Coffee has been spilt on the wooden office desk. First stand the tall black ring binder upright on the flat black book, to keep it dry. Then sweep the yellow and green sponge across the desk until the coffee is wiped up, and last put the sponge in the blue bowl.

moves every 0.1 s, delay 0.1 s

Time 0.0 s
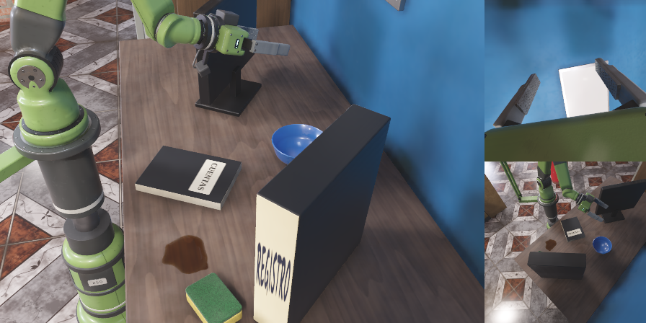C540 R515610477580534549446509583104

hold
R501499494499499501500
R503498484498498502500
R506496470497497503500
R508495457496497505500
R509494448495496506500
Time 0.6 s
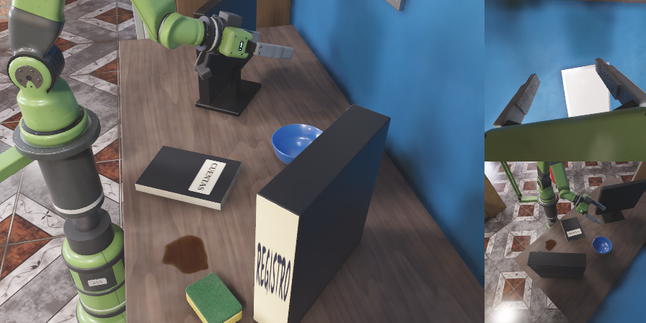C540 R516609469578538550443510582104

R509494444494496506500
R509494444493496506500
R508493445493497507500
R508493445493497507500
R508493445493496508500
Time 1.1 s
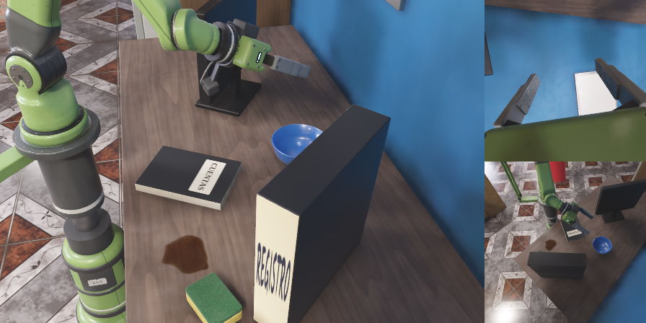C540 R520606443570551550437511577104

R508493444492496508500
R508492444492496508500
R508492444492497509500
R508493444492497509500
R508493444492496510500
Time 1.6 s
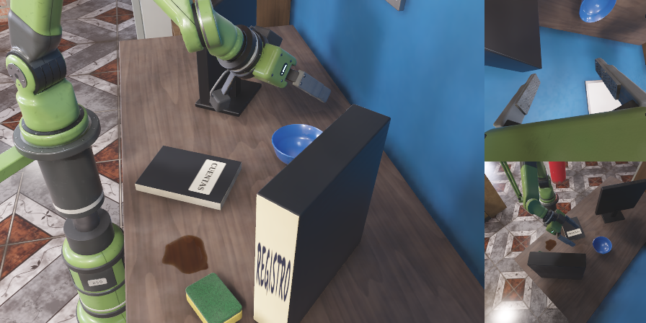C540 R524602415559566547431511571104

R508494443492496510500
R508496443491496512500
R508500443490496513500
R508505450491496513500
R508511460492496512500
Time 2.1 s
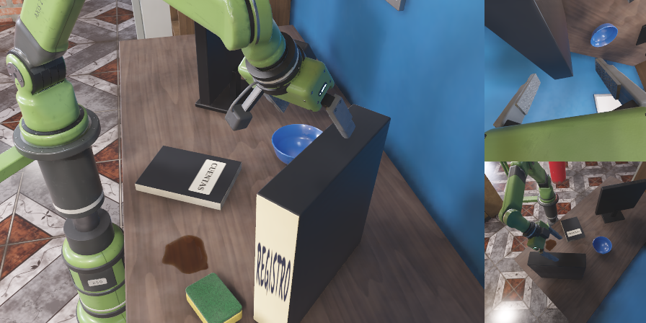C540 R527600388541582540424506565104

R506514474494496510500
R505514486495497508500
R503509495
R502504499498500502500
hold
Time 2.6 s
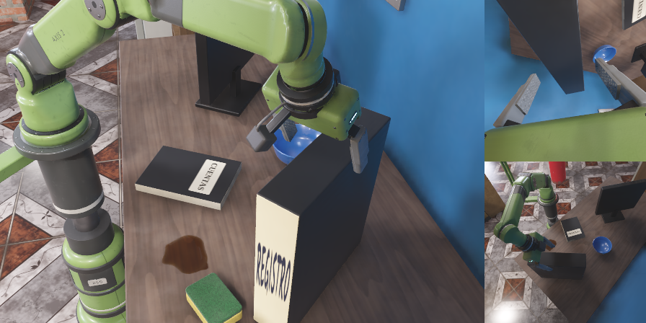C540 R529606378527590535421500561104

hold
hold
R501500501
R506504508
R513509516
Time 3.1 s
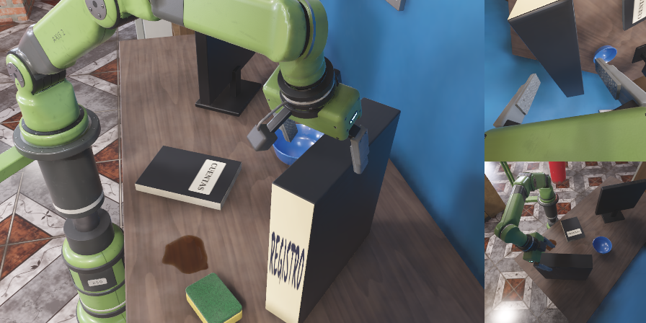C540 R530606379527590534421500562104

R516518521
R516525520500499500492
R513529517
R510528513
R507524510
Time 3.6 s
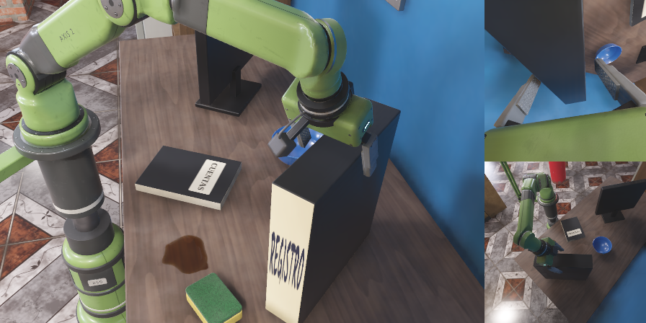C540 R537616387527590534421500561097

R506520507
R504512504
R502505502
hold
R500500500500501500460
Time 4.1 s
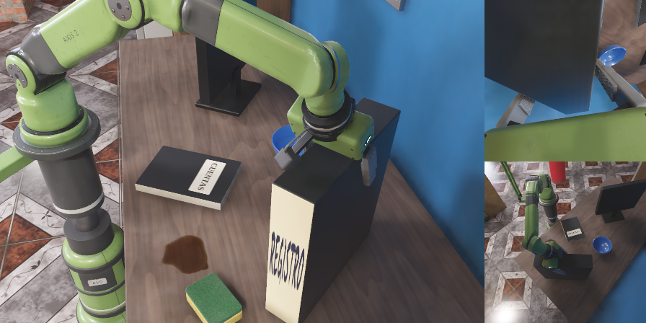C540 R539623390527590534421500561096

R500500500500501500460
R500500500500500500460
hold
R500500500500500500460
R499500500500500500460
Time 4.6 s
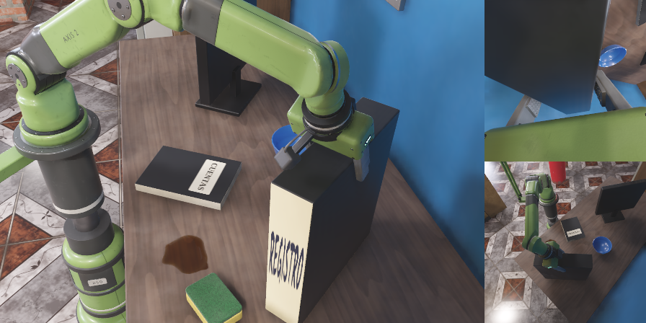C540 R539623390527590534421500561070

R499499500500500500490
R499499500500500500490
R499499500501500500490
hold
hold
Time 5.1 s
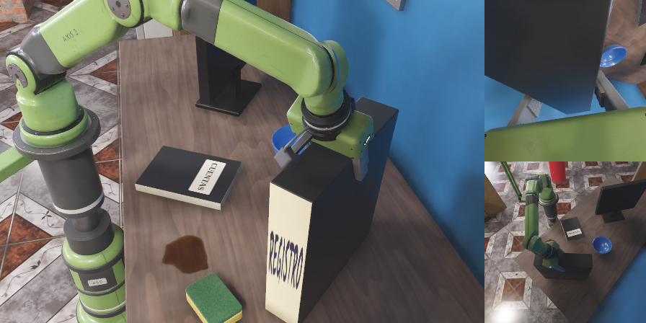C540 R539623390527590534421501561070

R500499500
hold
hold
hold
hold
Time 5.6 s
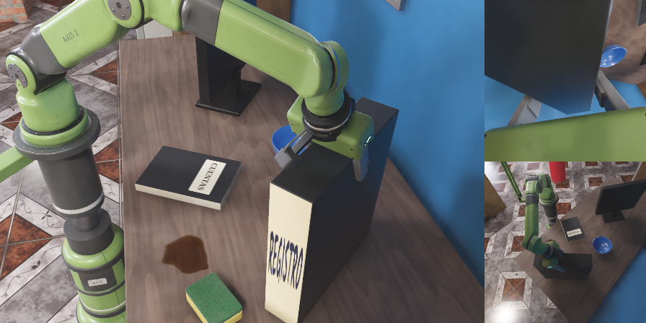C540 R539623390527590534421500561070

R499489501
R497478503500501500500
R488468512500504500500
R478467522500507499500
R466470532501508499500
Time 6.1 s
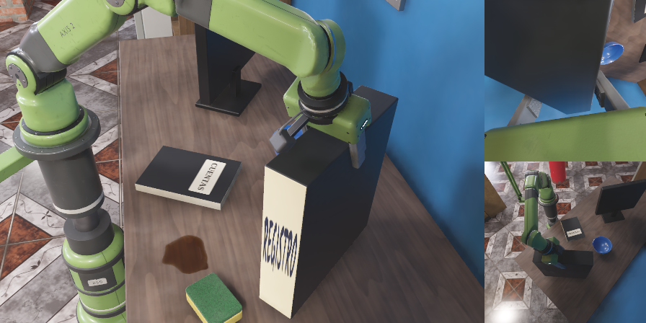C540 R536616393528590533423500564070

R460476537501508500500
R457482540501507501500
R457487541501506501500
R456489541500505501500
R457491540500505500500
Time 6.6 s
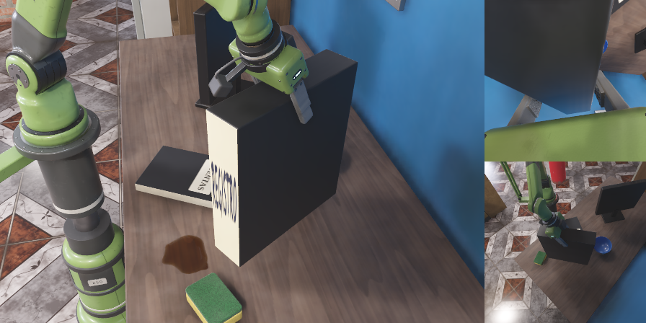C540 R517608411532590530432500573070

R457492541500505500500
R458493542501505500500
R458493542501505501500
R458494543501505501500
R459495543501505500500
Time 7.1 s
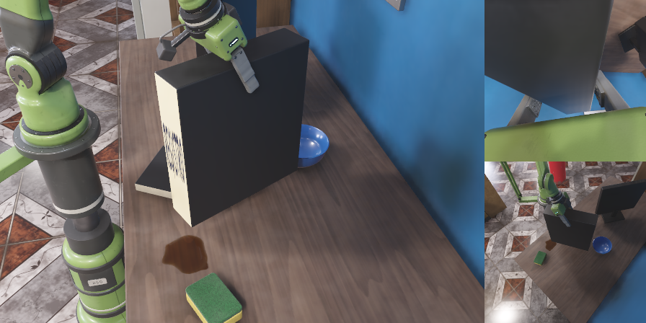C540 R497606431535590526439500579070

R459497543501505500500
R460500542501505500500
R462504540501505501500
R469509533501505501500
R477513524501504501500
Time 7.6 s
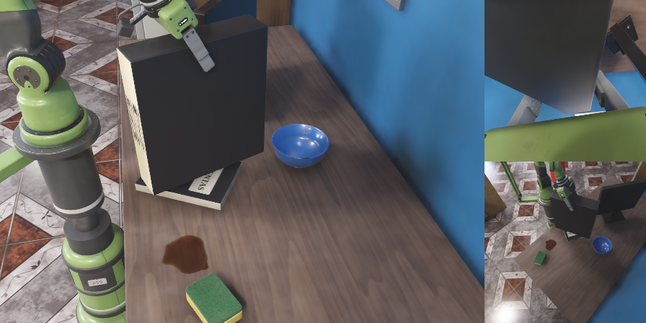C540 R478608451538590523447500585070

R487515513500502500500
R495514505
R500508500
hold
R500498499
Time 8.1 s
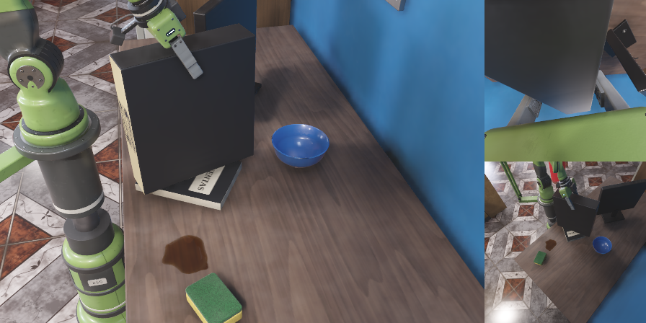C540 R474615456538590522450500586070

hold
hold
R500500500500501500500
R500502500
R499504500
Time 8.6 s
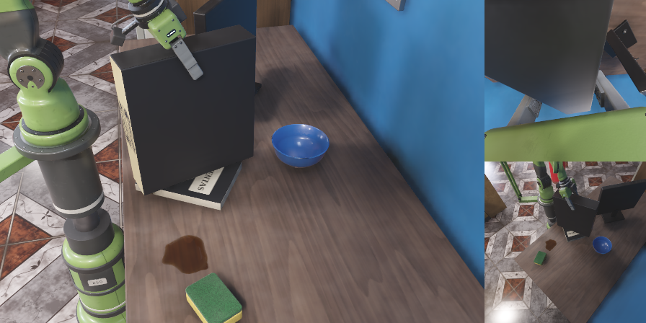C540 R474616456538590522450500587070

R499503500
hold
R501501500500500500524
hold
hold
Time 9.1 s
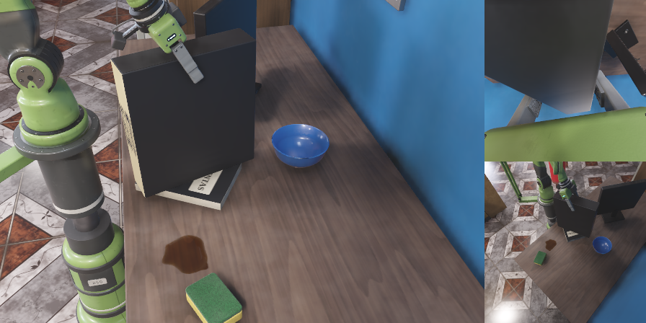C540 R474617457538590522450500587070

hold
hold
hold
R499501500
hold
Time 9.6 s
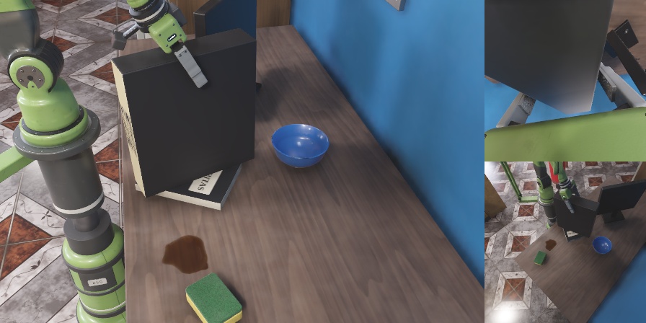C540 R474617456538590522450500587094

hold
hold
R498488499500500500510
R496474497500498500500
R495458495498493499500
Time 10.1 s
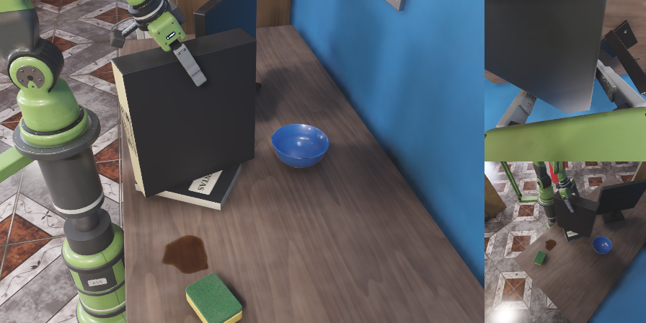C540 R473615456538590522450500587094

R495450492496487498500
R497450485494483498500
R501457477492481498500
R505471469490480498500
R507483463489481498500
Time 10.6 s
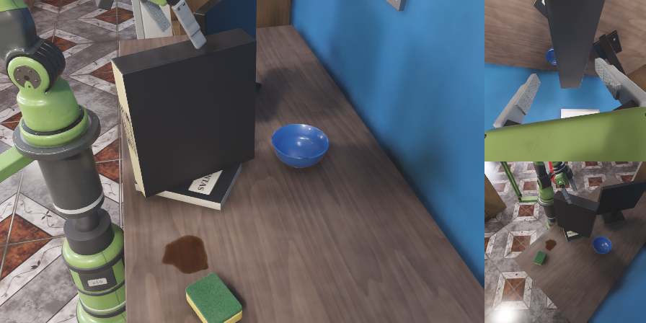C540 R472593449535591522432509572104

R508495458488482498500
R509504457488482498500
R510514455487482498500
R510522454487483498500
R509530454486483499500
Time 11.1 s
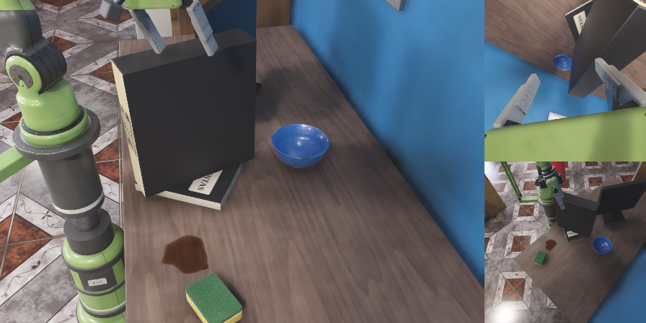C540 R476594429532593515414523545104

R508536455486483499500
R506542456486483499500
R505546457486483500500
R505549458486483500500
R505551460486484501500
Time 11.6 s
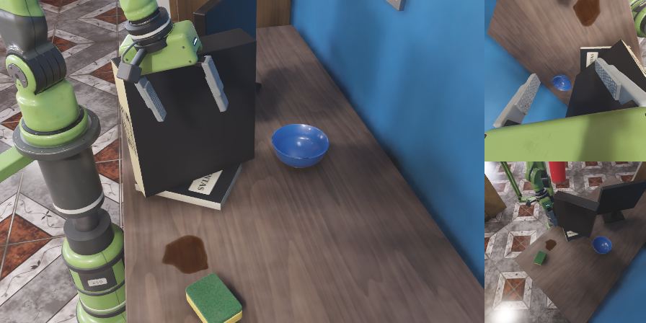C540 R479612408530595503405530513104

R504552461486484501500
R503553462486484502500
R502553463486484502500
R503553464486485503500
R503553466485485503500
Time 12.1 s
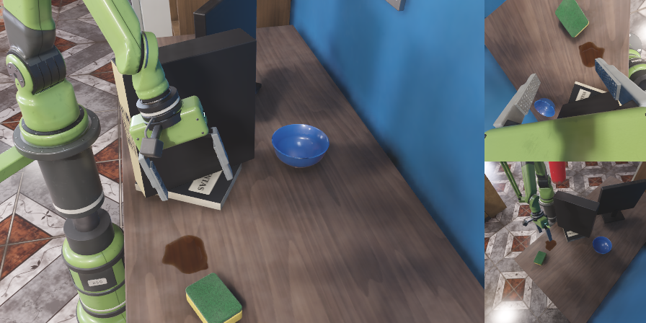C540 R481637389529595491406526481104

R503553466485484504500
R503551468485484505500
R504548470485485505500
R503543475485487505500
R502536479487488505500
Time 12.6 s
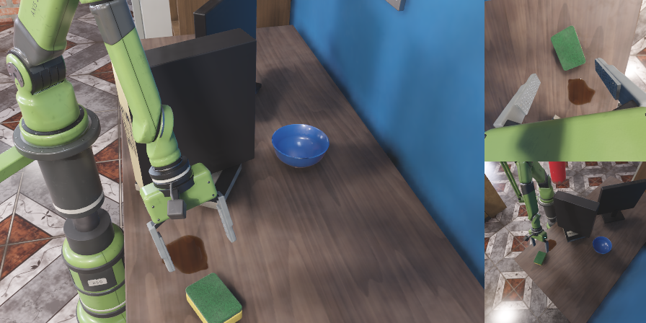C540 R483662374526593475413512452104

R502525486490491504500
R503517490493494503500
R502509495496497502500
hold
hold
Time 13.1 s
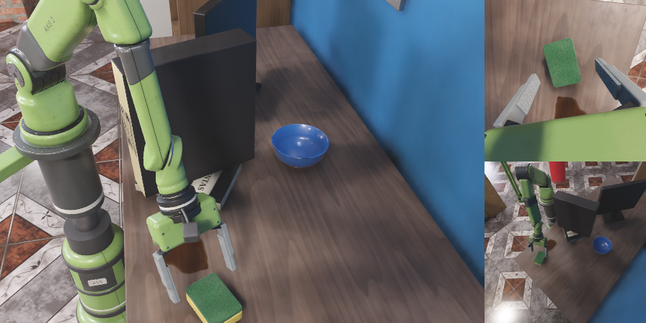C540 R484671368524591466419500442104

hold
R505509499500499499500
R509518496500498499485
R510523494
R507522492
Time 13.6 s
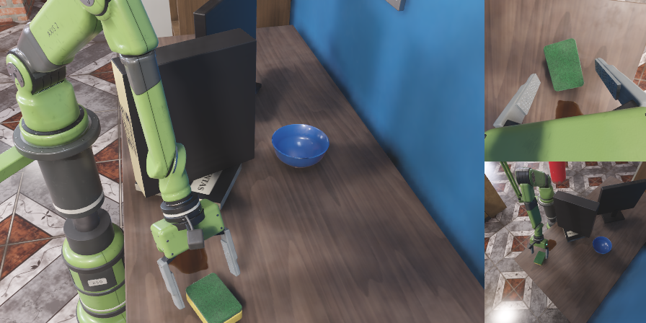C540 R486676368525591467420500440104

R506520493
R505517493
R503511496
hold
hold
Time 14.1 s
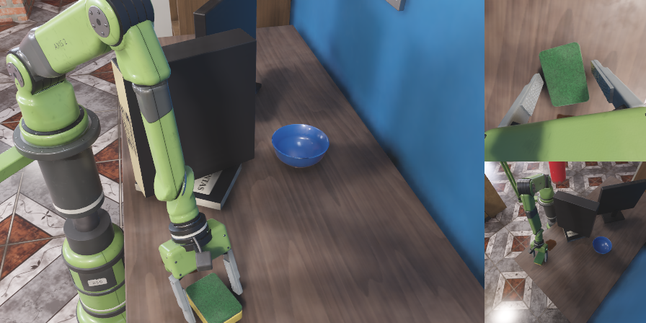C540 R488684365525591467420501440089

R500500500500500500460
R500500500500500500460
R500500500500500500460
R500500500500500500460
R500500500500500500472
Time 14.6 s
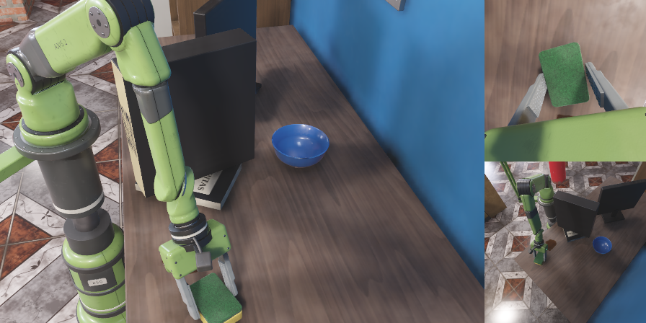C540 R488684365525591467420501440057

hold
hold
hold
hold
hold
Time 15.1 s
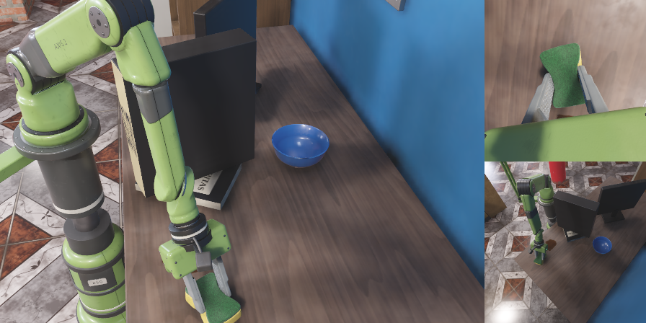C540 R488684365525591467420501440042

R500491501500497500500
R499483502499493500500
R498479503499485500500
R496482506499477501500
R495485508499471501500
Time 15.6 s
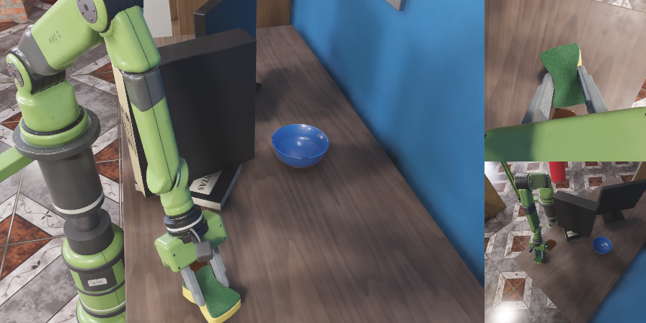C540 R488678366530591470429500430042

R493489510499469500500
R491493511499468500500
R490496512499466500500
R489499513499465501500
R488502513500464500500
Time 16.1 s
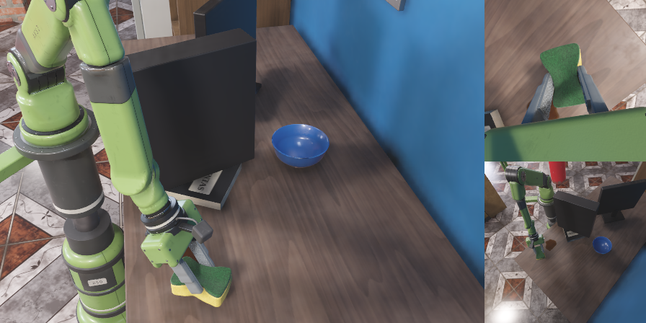C540 R483673371541590489479498402042

R486505513501464500500
R486508513501465501500
R487512512501468501500
R488514510501472501500
R490514507501479501500
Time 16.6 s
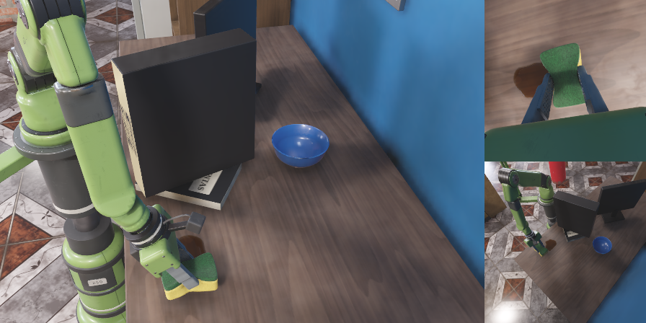C540 R477677377541591511530499404042

R493511504501485501500
R497507502
R499503501500497500500
hold
hold
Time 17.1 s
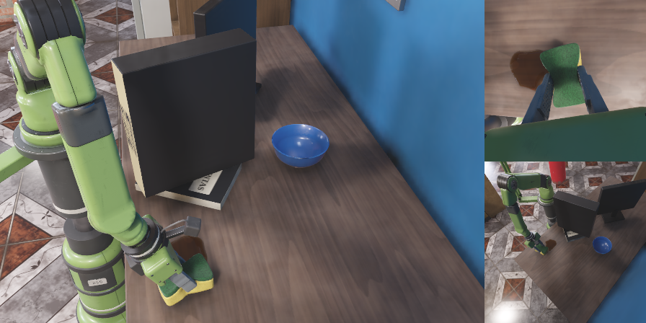C540 R475681378537591519546500411042

hold
R496507505
R493513512
R489513520
R487506525
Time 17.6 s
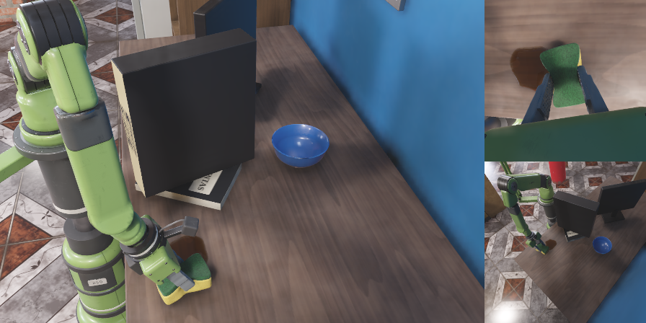C540 R473684382537591519546500411042

R485502529
R485501529
R485501529
R484501530
R484501530
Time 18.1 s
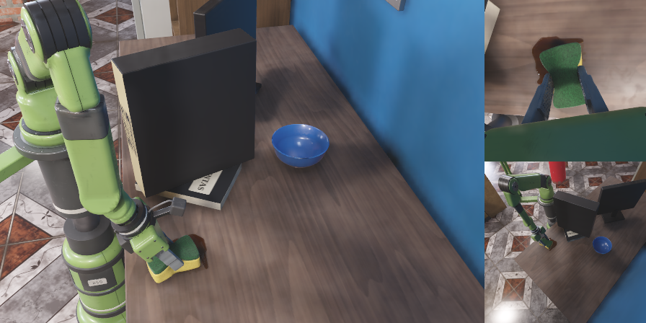C540 R467684394538591519546499411042

R486501530
R494501528
R504501525
R516501518
R524501510
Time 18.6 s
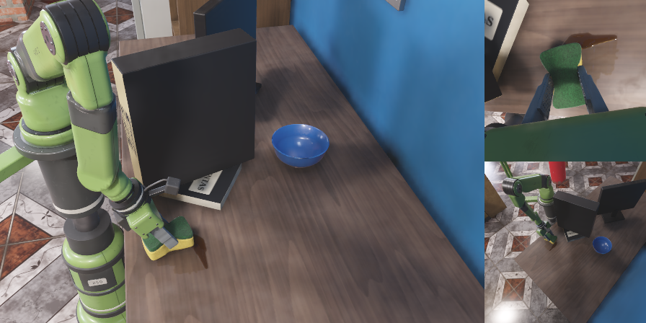C540 R465684407537591519546499411042

R525501495
R521500482
R519500472
R518500470
R517500470500500500500
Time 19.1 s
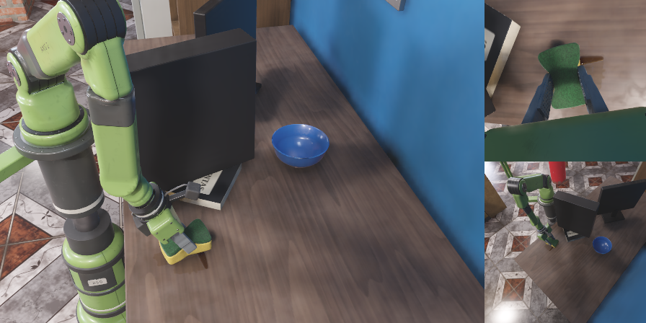C540 R474685400537591520546500411042

R516500470
R516501470
R516500471
R516494474
R516488479
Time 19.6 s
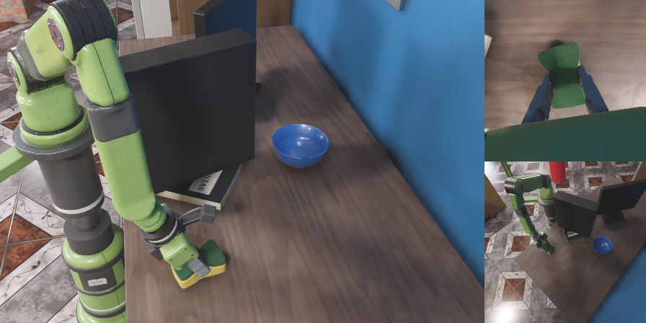C540 R481684388537591520546501411042

R513483489
R510482499
R505487503
hold
hold
